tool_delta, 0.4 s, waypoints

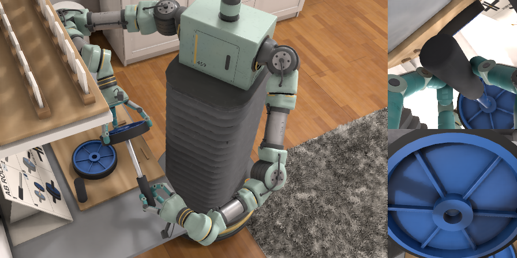R -135 1051 858, 37 70 -62, -92 34 -17, 142, tips 0 -84 144, 73 42 144, -75 43 143. L -46 1206 728, -72 24 65, -69 -17 -70, 21, tips 0 28 147, 6 -12 141, -5 -13 141. Base. Camera 2026, 6 76 64, 100 -8 0

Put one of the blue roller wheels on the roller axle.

R503496542494495500497t500533506i455475506m546474507 L510499502500511500485t500467483i482520483m517522482 B500500500
